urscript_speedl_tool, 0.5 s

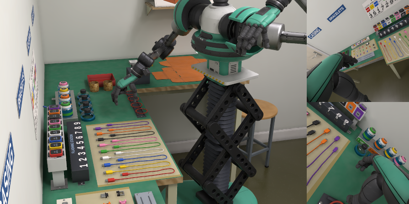R -130 763 1784, 0 100 0, -97 0 -24, 73, tips 15 3 124, 24 91 126, 6 91 125, -10 40 67, -21 39 60. L 325 355 1279, 0 100 0, 88 0 47, 96, tips 15 12 123, 21 -106 124, 4 -106 125, -13 -107 122, -28 -104 102. Base. Camera 1634, 0 39 92, 100 0 0

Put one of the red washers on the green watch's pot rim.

speedl(in_tool([-0.005, -0.143, 0.055, 0.00, 0.00, 0.00]), a=5) # right
rq_move(61) # right
set_thumb([0.000, 0.000, 0.000]) # right
set_index([0.000, 0.000, 0.000]) # right
set_middle([0.000, 0.000, 0.000]) # right
set_ring([0.000, 0.000, 0.000]) # right
set_little([0.000, 0.000, 0.000]) # right
speedl(in_tool([0.000, 0.000, 0.000, 0.00, 0.00, 0.00]), a=5) # left
rq_move(0) # left
set_thumb([0.000, 0.000, 0.000]) # left
set_index([0.000, 0.000, 0.000]) # left
set_middle([0.000, 0.000, 0.000]) # left
set_ring([0.000, 0.000, 0.000]) # left
set_little([0.000, 0.000, 0.000]) # left
set_base([0.000, 0.000, 0.000])
